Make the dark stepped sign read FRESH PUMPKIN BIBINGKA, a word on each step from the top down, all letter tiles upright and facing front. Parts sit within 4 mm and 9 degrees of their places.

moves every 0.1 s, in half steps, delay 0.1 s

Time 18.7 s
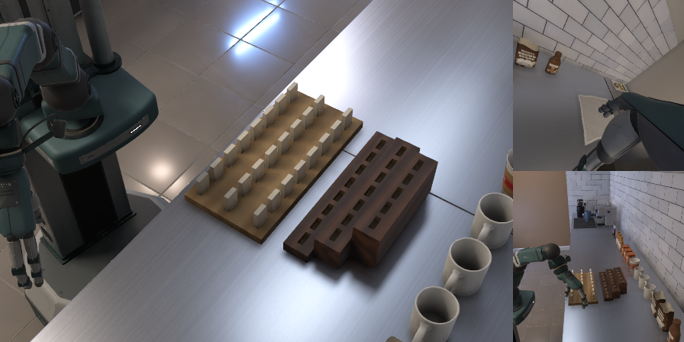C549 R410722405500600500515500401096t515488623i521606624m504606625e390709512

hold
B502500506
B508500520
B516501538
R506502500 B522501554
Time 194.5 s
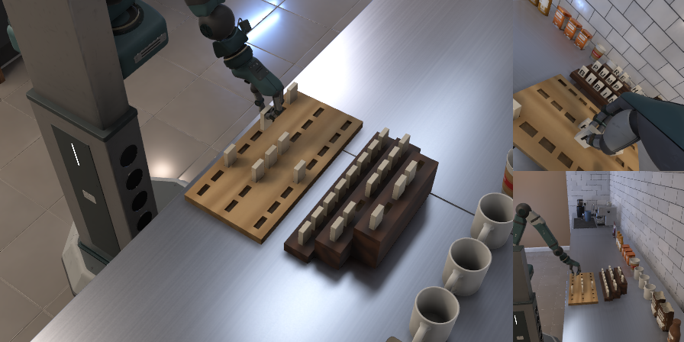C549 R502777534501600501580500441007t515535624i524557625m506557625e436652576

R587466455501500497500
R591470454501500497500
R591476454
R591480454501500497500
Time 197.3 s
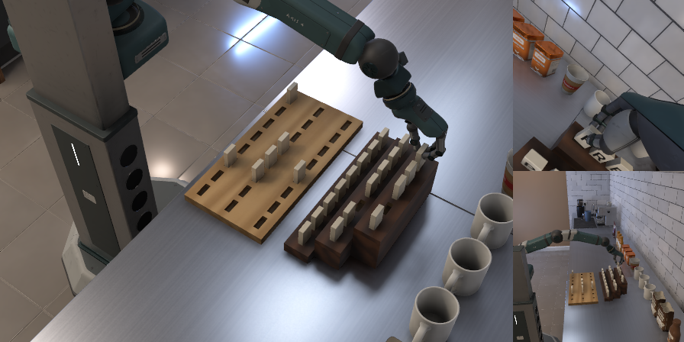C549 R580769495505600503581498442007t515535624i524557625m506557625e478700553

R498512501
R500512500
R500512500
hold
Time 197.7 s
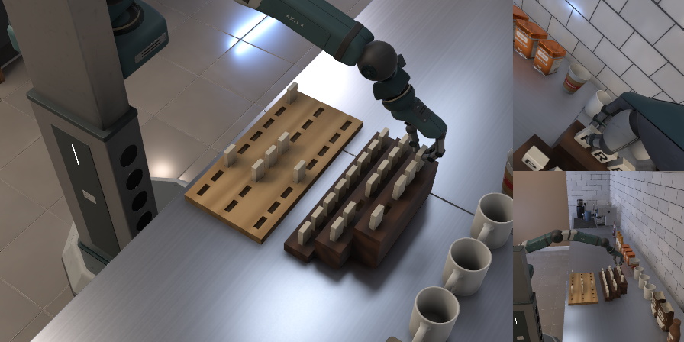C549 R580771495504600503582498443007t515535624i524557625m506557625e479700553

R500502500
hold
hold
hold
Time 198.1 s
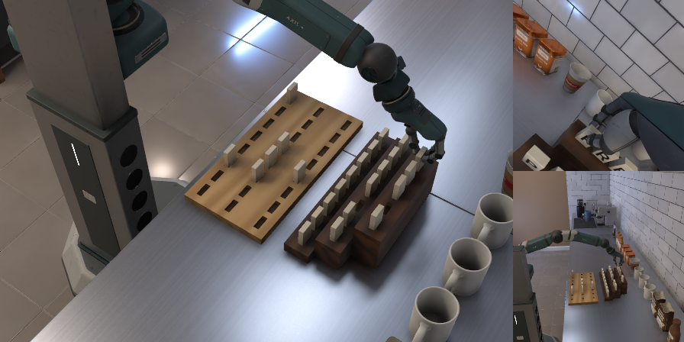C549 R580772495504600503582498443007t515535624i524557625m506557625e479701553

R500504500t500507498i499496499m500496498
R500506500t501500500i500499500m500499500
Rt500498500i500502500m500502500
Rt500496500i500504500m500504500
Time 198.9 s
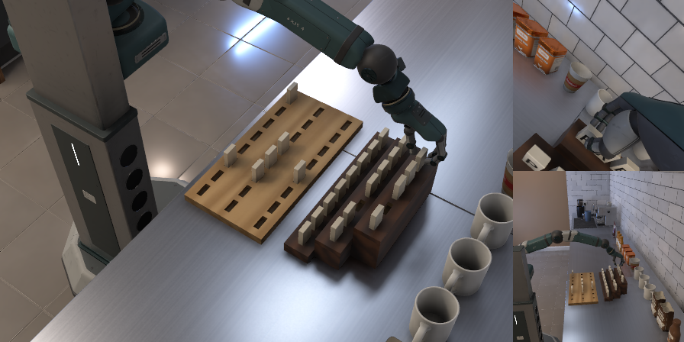C549 R580772495504600503582498443025t515527625i524566625m506567626e479701552

R500484500
R496468502
R489454505
R470454512
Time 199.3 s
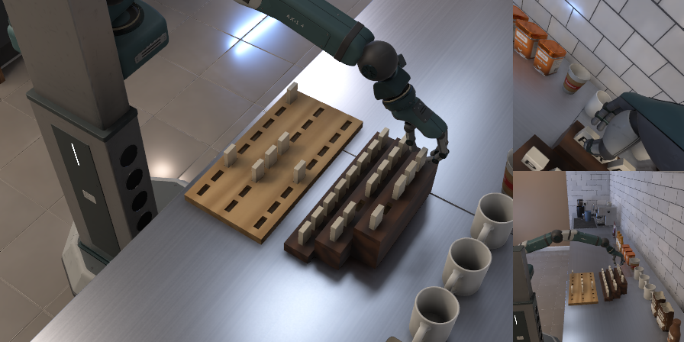C549 R580768495504600502582498443026t515526624i524567625m506567626e477697553

R443466526
R420482537501500502500
R405500544
R402514545501500502500
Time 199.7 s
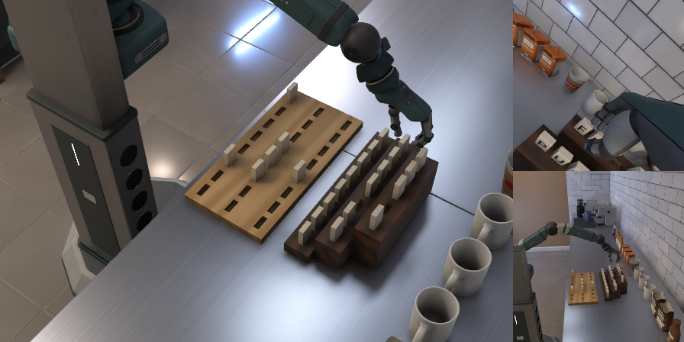C549 R570762500504600502582498443026t515526624i524568625m506567626e470683557

R400526546501502502500
R400530546
R402534545500500504500
R404538544500500504500
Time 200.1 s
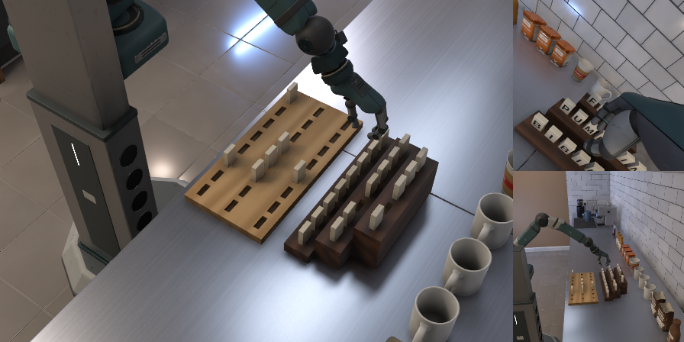C549 R546767511504600501581498442026t515526624i524568625m506567626e456665564

R405540542
R405542542500502504500
R405544544
R411546541
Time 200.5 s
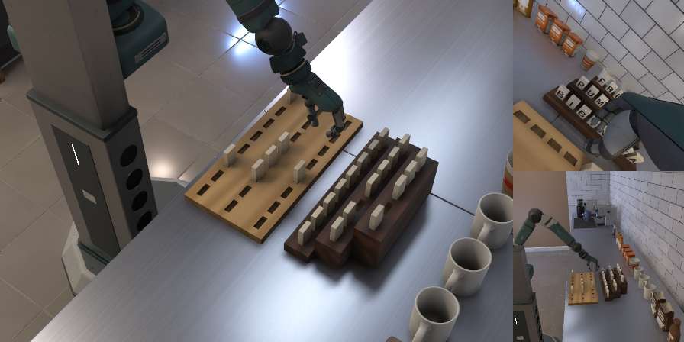C549 R528774518502600501581499441026t515526624i524568625m506567626e450660567

R421544535
R442536526499500503500
R463528515
R483518507501500502500
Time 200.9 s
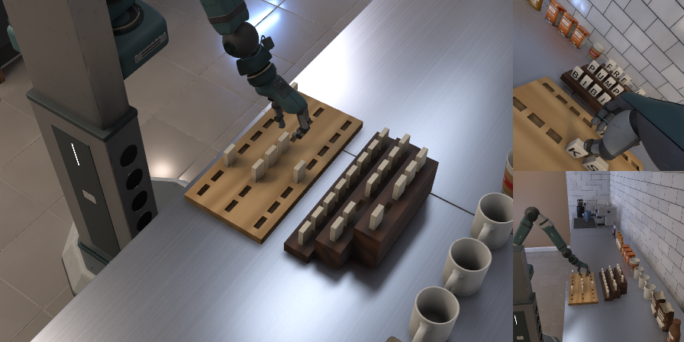C549 R512783526501600500581499441026t515526624i524568625m506567626e446658569

R494510502
hold
hold
hold
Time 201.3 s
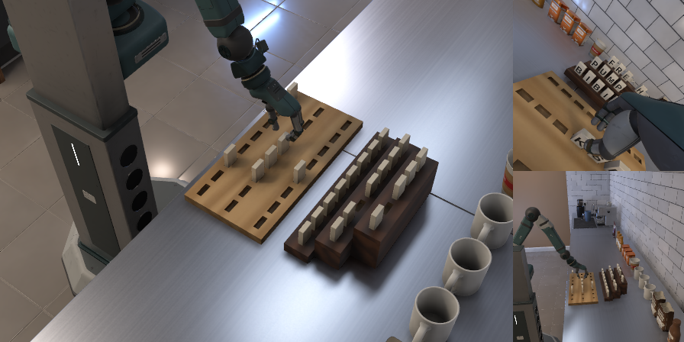C549 R509786527500600500581500441026t515526624i524568625m506567626e447658568

hold
R502514499t500506500i500495500m500495500
R502526499
R502530499i500495500m500494500
R500526500t500505500i500494500m500494500
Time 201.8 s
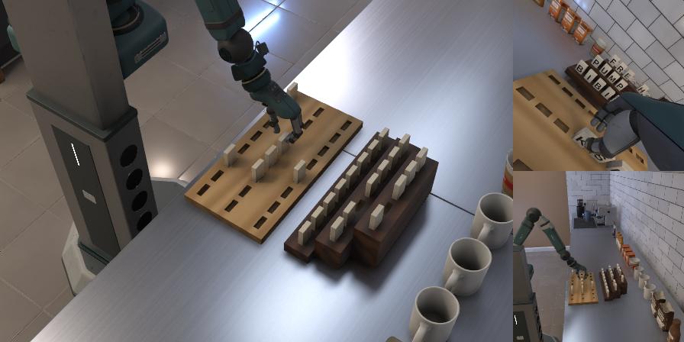C549 R510789527500600500581500441019t515530625i524564626m506564626e448660567

Rt500504500i500495500m500494500
R500504500t500504500i500494500m500494500
Rt499500500i500494500m500499500
Rt500506498i500497499m500497498
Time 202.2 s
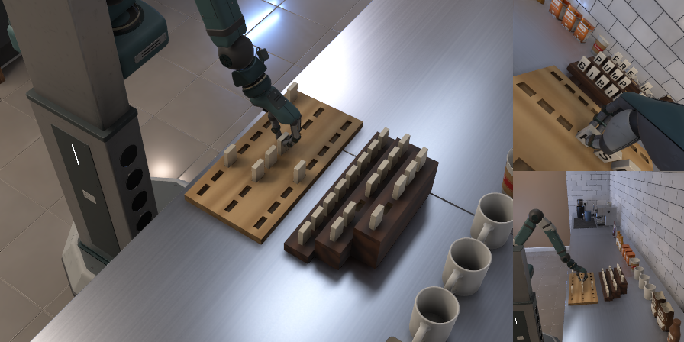C549 R510792527500600500581500441010t515534625i524559626m506558626e451662565

Rt501513496i499496498m500495497
Rt502518494i498495497m500493496
Ri498494497
Ri499492497m499492496
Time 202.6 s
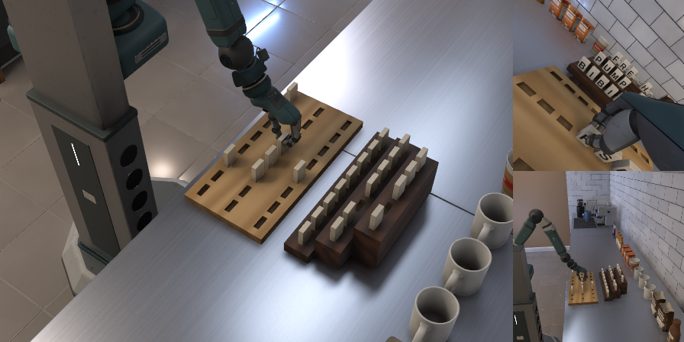C549 R510792527500600500581500441008t515535624i524558626m507557625e451662565

hold
R500490500
R500478500
R504458494
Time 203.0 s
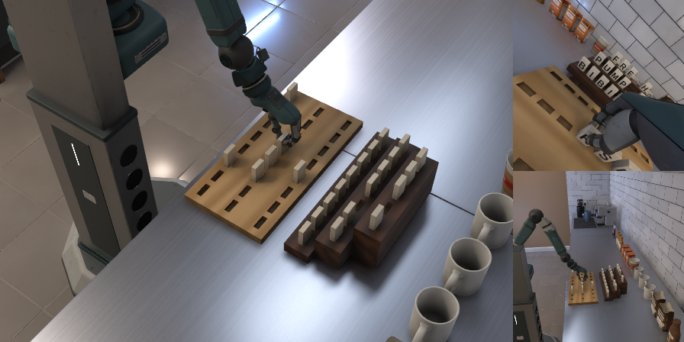C549 R510791527500600500581500441007t515535624i524557625m506557625e450661565

R513444484
R530440462498500501500
R543444443
R555456429499500503500
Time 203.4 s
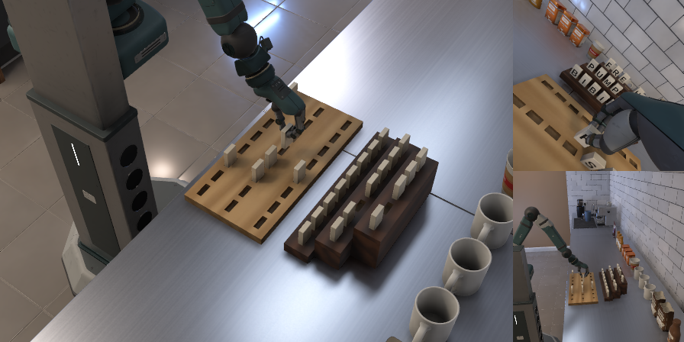C549 R513781523500600499581500441007t515535624i524557625m506557625e445658568

R559466423497500503500
R560476421496500502500
R561482418
R563488417496500500500
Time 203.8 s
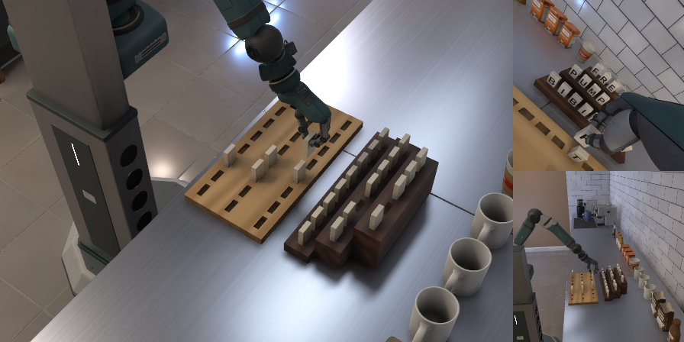C549 R525773507498600498581501441007t515535624i524557625m506557625e449661564

R563494417
R561500418496500502500
R560506421
R553512430
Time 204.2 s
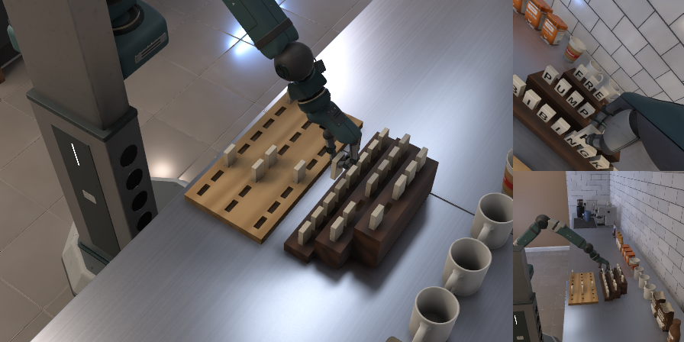C549 R540772488496600496580501441007t515535624i524557625m506557625e460676552

R545518442497500499500
R528520463
R512520482497500499500
R504514494
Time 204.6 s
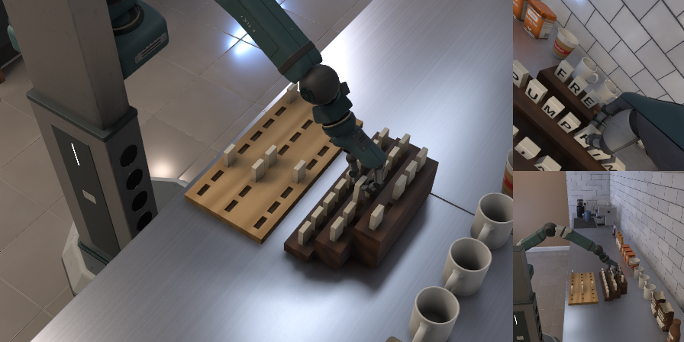C549 R548775478496600495580501441007t515535624i524557625m506557625e465684547

R500510500
hold
hold
Rt503516494i498492497
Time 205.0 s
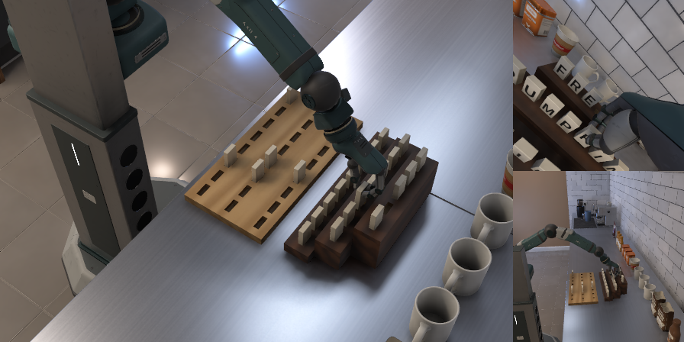C549 R548778477496600495580500441007t515535624i524557625m506557625e465686547

R500500500
hold
hold
hold
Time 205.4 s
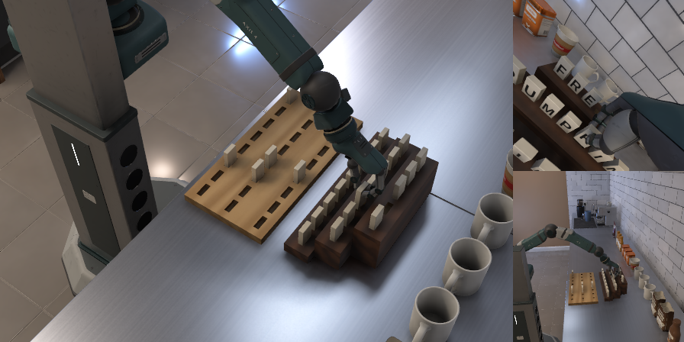C549 R548778477496600495580500441007t516535624i524558625m506557625e465686547

R500502500498496501500
R501504502496494502500
R501508502496494502500
R500510500
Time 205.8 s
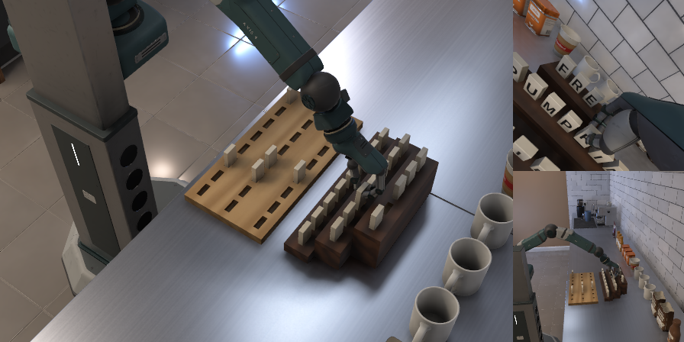C549 R549778477496600493582499443007t516535624i524558625m506557625e465686547

R500512500500500500500
R500510500
R500506500
hold
